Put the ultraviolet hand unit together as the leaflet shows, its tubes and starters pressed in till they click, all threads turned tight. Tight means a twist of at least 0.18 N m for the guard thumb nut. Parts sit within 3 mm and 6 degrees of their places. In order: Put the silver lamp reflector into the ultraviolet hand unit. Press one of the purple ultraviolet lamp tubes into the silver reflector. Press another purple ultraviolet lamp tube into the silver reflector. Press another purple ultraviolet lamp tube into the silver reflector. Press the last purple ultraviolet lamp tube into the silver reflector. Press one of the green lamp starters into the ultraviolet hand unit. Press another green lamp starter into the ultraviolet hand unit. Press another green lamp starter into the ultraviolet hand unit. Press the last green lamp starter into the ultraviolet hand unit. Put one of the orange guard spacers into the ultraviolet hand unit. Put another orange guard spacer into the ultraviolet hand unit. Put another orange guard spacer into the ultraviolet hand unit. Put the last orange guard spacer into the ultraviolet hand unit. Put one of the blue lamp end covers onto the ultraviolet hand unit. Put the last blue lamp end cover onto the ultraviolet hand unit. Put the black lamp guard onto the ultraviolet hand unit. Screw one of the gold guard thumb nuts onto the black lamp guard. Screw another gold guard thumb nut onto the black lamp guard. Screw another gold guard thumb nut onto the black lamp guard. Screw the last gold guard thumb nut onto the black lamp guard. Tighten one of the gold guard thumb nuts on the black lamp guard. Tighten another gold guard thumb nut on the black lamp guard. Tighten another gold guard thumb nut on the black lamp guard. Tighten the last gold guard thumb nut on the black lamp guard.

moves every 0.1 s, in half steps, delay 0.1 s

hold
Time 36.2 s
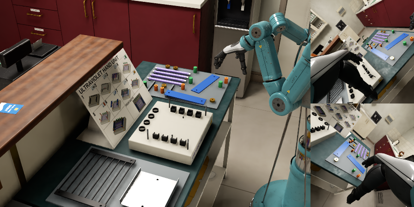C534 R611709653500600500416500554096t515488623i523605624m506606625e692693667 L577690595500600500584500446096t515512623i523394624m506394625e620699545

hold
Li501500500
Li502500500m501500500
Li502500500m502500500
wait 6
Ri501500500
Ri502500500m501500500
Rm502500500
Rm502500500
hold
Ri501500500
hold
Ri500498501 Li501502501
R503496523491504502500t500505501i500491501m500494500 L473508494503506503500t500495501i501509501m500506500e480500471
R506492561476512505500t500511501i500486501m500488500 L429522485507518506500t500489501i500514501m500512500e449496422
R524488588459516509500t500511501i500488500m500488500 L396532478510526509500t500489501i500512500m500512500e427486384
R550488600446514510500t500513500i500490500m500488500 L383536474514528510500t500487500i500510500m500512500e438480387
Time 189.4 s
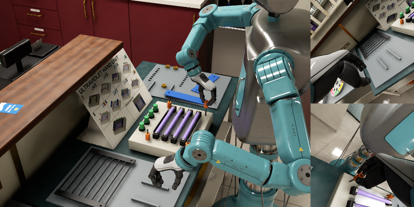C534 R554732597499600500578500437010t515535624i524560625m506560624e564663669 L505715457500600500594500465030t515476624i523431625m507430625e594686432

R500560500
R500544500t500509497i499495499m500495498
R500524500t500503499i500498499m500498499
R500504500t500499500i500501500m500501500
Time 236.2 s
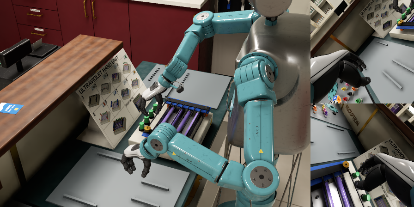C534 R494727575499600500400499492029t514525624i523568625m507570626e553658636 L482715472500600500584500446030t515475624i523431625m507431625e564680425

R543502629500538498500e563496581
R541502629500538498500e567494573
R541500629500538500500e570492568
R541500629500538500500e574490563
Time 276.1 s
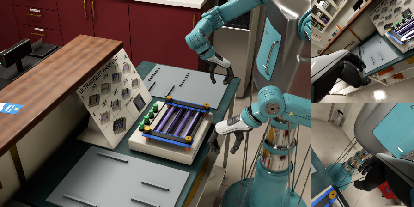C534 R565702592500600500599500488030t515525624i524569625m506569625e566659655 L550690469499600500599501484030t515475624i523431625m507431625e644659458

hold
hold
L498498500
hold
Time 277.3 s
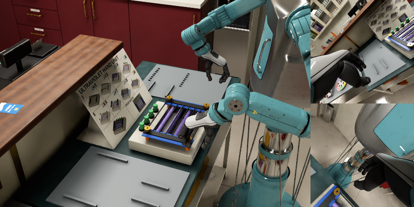C534 R561701593500600500596500471030t515525624i524569625m506569625e573658655 L525689475499600500595501468030t515475624i523431625m507431625e620657450

B521528433
B519526439
B516522450
B512516463
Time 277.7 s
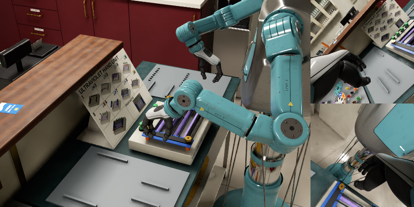C534 R555701596500600500588500453030t515525624i524569625m506569625e579658654 L497689487500600500587500450030t515475624i523431625m507431625e584657444

B507509478
hold
hold
hold
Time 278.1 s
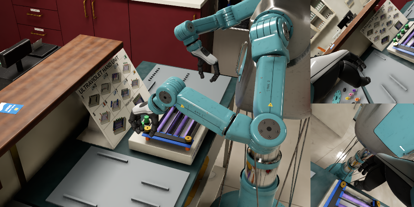C534 R553701597500600500586500448030t515525624i524569625m506569625e582658654 L489689491500600500584500445030t515475624i523431625m507431625e570657444

hold
hold
hold
hold
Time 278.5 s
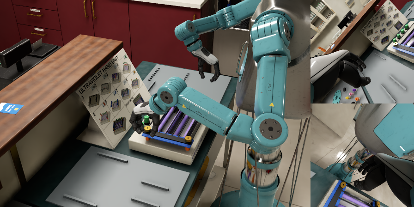C534 R554701597500600500586500448030t515525624i524569625m506569625e582658654 L490689491499600500584501445030t515475624i523431625m507431625e571657444

R500534498t500499500e500498502 L517522531500502500500t500501500m500499500
R500572498e502504499 L534546564500506500500
R500600500 L545564587500508500500
R500608500 L553570597500510500500
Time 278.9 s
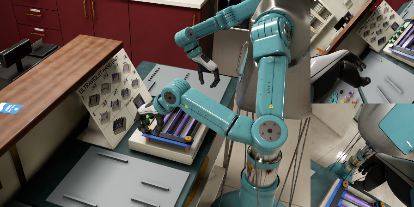C534 R554711597500600500586500448030t515524624i524569625m506569625e582658654 L494695500500600500582500443030t515476624i523431625m507430625e572659445

R500596498 L558572600500510500500
R500570498 L560572601500510500500
R500538498 L566572596502508500500
L573572589502508500500e548554559
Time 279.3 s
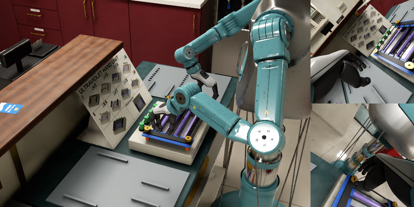C534 R554729597500600500586500448031t515524624i524569625m506569625e584664648 L506710520500600500578500438031t515476624i523431625m507430625e575669453

L588568578500510500500
L593564567500510500500
L579556549
R500500500 L556546532500504498500
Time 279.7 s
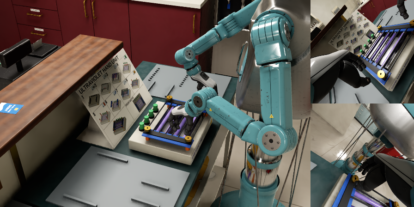C534 R554729597500600500586500448031t515524624i524569625m506569625e584665648 L524724536499600500574500433031t515476624i523431625m507430625e587678464

L529526515
L509510504
hold
hold
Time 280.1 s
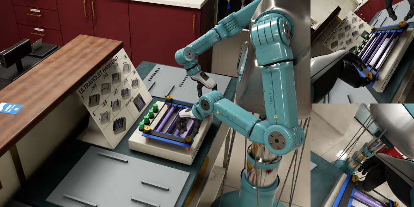C534 R554729597500600500586500448031t515524624i524569625m506569625e584665648 L529729539500600500573500432031t515476624i523431625m507430625e593679467

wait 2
R500516500500498500500 L499516498
R500532502t500502500i500499500m500499500 L499530498500500502500t500499500i500501500m500502500
R500534500t500505499i499498500 L499534498t500496499m500502499
R500528500t500503500i500498500 L500528500t500498500m500502500
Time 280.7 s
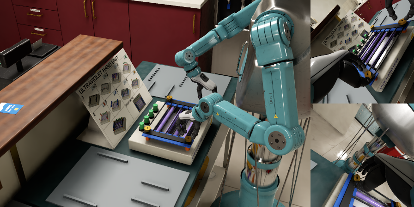C534 R554732597500600500586500449030t515524624i524569625m506569625e584665647 L529732539500600500573500432030t515476624i523431625m507430625e593679467

R500516500500502500500t500505500i500495500m500496500 L500516502500502500500t500496500i500503500m500505500
R500506500500512500500 L500506502500512500500i500503500
R500500500500552500500m500496500 L500500502500552500500t500497500i500503500
R502502500500594500500t500508498i499497499m500498499 L500500502500596500500t500496499i500501500m500502499
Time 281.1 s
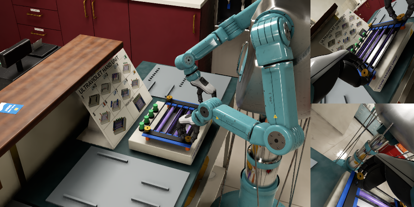C534 R554736597500600500584500446022t515528625i524565626m506566625e584667646 L529736539499600500571500430023t515472624i523434625m507435625e592679467

R500502500500614500500t502515496i499494498m500495498e588520564 L499500498500616500500t501487497i500504499m499505498e320424437
R500500502500618500500t502515495 L497500493499616498500t502479493i499508498m499509496
R502500500498620500500t502515496i499493498m500493498 L497500497500618498500t501479493m499510496e380464519
R502500500498622500500t502513496 L496498499500622498500t499481494i499508498m500511496
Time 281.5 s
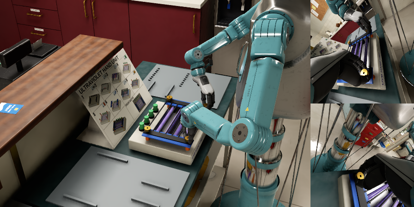C534 R554736597500600501526501403018t515531624i524564625m506565625e601671657 L529736539499600499505499400018t517469624i523437625m506436625e560666455

R500500498500622500500t502512497 L496498501500624498500t498484495
R500500498500622500500t502511497m500494498e609540474 L498498501500624500500t497485495i499507498m500510497
R500500498500622500500t502510497i499494498 L498498501500624500500t497487496i499506498m500508497
R500500498500622500500t502509498i499495499m500496499 L498498501500624500500t496489497i499505499m500507498
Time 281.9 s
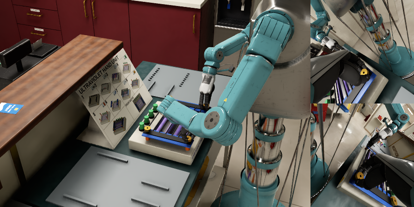C534 R554736597501600500443501418018t515531624i524563625m506565625e622676659 L529736539499600500427499432017t518468624i524437625m506436625e543666467

R499500498502624500500t502508498i499496499 L499498504498626500500t496491497i499504499
R500500498502620500500t502507499i499497500m500497499 L499498504498620500500t497493498i500503499m500505498
R502500500502580500500t501503499i500499499m500499499 L500498502498580500500t500497499i500501499m500502499
R502500500502526500500t500500499i500501500m500501500 L500498502498526500500t501500500i500499500m500499500
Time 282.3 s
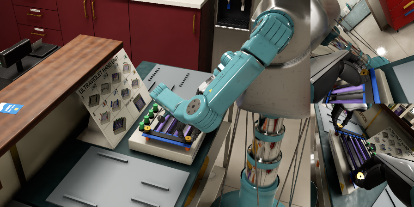C534 R554736596501600499400501491019t515530624i524563625m506565625e642687634 L529736539499600501401499512018t516470624i523437625m506436625e533667485

R500500500502460500500t500499500m500501500 L500500502500462500500t501500500i500498500m500499500
R498500500502408500500t500498500i500501500m500501500 L501500502500410500500t500501500i500498500m500498500
R500500500500382500500i500502500m500502500 L500500500500382500500
R500502502500376498500m500501500 L500500498500376500500i500499500
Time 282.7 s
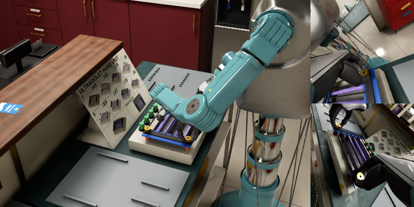C534 R554736596500600500404500473023t515528624i524565625m506567625e639686641 L529736539499600500400499495022t517471624i524434625m506433626e534668482

R499502504499376498500e384438598 L500500498502376500500
R499500506499376498500m500499500 L500500498502378500500
R499498504498378500500 L500500498502378500500t501501500i500501500
R498498501498378500500t500499500 L500500500502380500500
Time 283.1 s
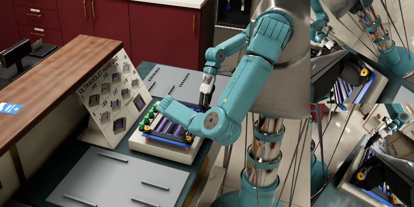C534 R554737597501600501459501409025t515527624i524566625m506567625e617674661 L529736539499600499441499419024t517472624i524433625m506433625e546666464

R498500500499380498500 L502498500502384500500
R499498498499384498500 L503498503504388501500e613532482
R499498498498386500500 L503498505504388501500
R499498498500384500500 L501500502502384500500t498501500i500499501m500501500
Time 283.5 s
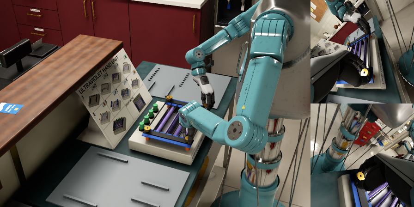C534 R554737597500600500541500409025t515527624i524567625m506567625e595668656 L529736539500600500520500402025t517473624i524434625m506433625e564667455

R500498500500412500500t500501500 L499500498500410502500t498500500
Rt501509498i499496499m500496499 L499500496498456501500t499491498i499503499m500505498
R500502502502522499500t500502500i500497500m500497500 L500502500498520500500t501480494i499510497m500510496
R500502500502578499500t501507499i499497500m500497499 L501502504500580500500t502472490i498514496m499513495e375450438
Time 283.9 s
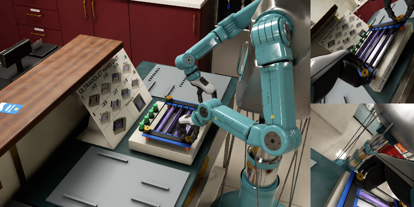C534 R554736597500600499585499447023t515528624i524566625m506566625e583665646 L529736539499600500572501431023t516472624i524434625m506434625e590678465

R500502500500608500500t502516495i499494498m500493497 L501500502500610500500t502476492i499511497m500510497
R500500502500614500500t503523492i498490496m499490495 L500500500498614500500m500509497e335426469
R501500502500614500500t502518494i499492497m499492497 L499502498498612500500t502479493i499507498m500508497
R502500500500616500500t502518495i499491498m500491497 L499502498499616498500t502483494i498506498m500506497e405482537
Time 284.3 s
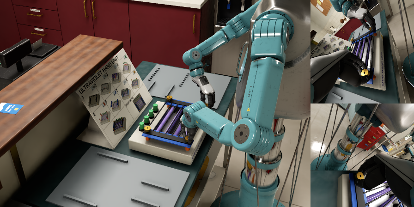C534 R554737597501600500535500406018t515531623i524564625m506564624e597669657 L529736539499600500515500401018t515470624i524437625m506437624e561666454

R502500500500616500500 L499502498500618498500t501487496i498504499m500504498
R502500499500616500500t503516495e603532500 L500502500500620498500t500490497
R500500498500616500500t503513496i498493498m500493498 L502500500500620498500
R501500496500620500500t503511497i498494498m500494498 L502500500498622500500i499507498
